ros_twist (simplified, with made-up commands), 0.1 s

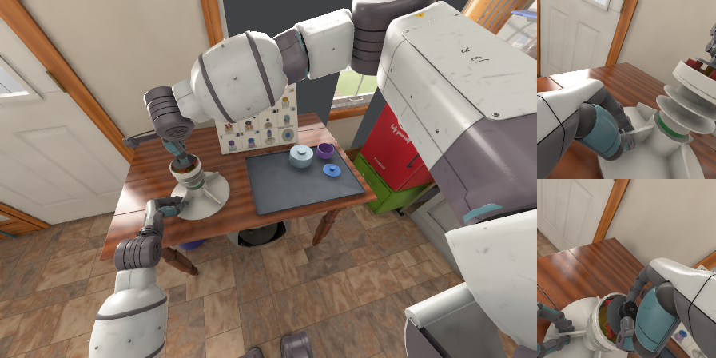R 709 127 963, -1 1 -100, 96 26 -1, 13, tips 23 34 133, 27 81 135, 9 56 78. L 656 195 794, 54 -60 -59, -74 -67 -1, 0, tips 22 -44 153, 29 -65 154, 6 -65 154. Base. Head -17 51. Camera 203 -23 1400, 60 -19 -78, -30 -95 0

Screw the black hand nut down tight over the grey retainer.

right_twist: {linear: {x: -0.002, y: -0.004, z: 0.001}, angular: {x: 0.02, y: 0.00, z: -0.63}}
right_gripper: {position: 0.000}
right_thumb: {thumb_x: 0.010, thumb_y: 0.004, thumb_z: 0.002}
right_index: {index_x: 0.000, index_y: 0.000, index_z: 0.000}
right_middle: {middle_x: 0.000, middle_y: 0.000, middle_z: 0.000}
left_twist: {linear: {x: 0.000, y: 0.000, z: 0.000}, angular: {x: 0.00, y: 0.00, z: 0.00}}
left_gripper: {position: 0.000}
left_thumb: {thumb_x: 0.000, thumb_y: 0.000, thumb_z: 0.000}
left_index: {index_x: 0.000, index_y: 0.000, index_z: 0.000}
left_middle: {middle_x: 0.000, middle_y: 0.000, middle_z: 0.000}
cmd_vel: {linear: {x: 0.000, y: 0.000}, angular: {z: 0.00}}
head: {pan: 0.00, tilt: 0.00}
